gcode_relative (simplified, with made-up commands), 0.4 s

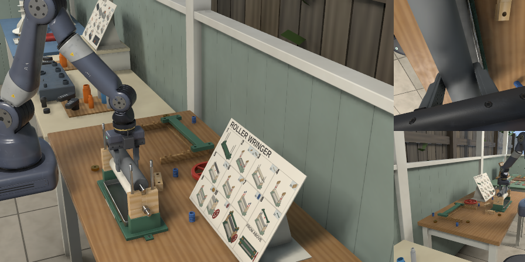R 365 -196 146, -1 0 -100, 100 0 -1, 47. Base. Camera -2 -1599 898, 36 84 -41, 92 -40 -1

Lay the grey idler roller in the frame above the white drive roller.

G91 G1 X-0.1 Y0.5 Z-9.1 A0.0 B0.0 C0.0 S37.2
